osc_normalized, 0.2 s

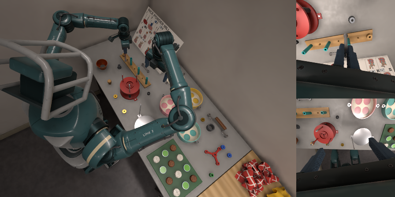R 451 -116 382, 0 0 -100, 0 -100 0, 110. L 540 211 202, 1 0 -100, 57 82 1, 8. Base. Camera 54 -354 1020, 37 23 -90, 68 -73 9

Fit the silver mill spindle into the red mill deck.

[0.000, 0.000, 0.000, 0.000, 0.000, 0.000, -1.00, -0.164, -0.232, 0.070, 0.003, -0.006, -0.252, 1.00, 0.000, 0.000, 0.000]
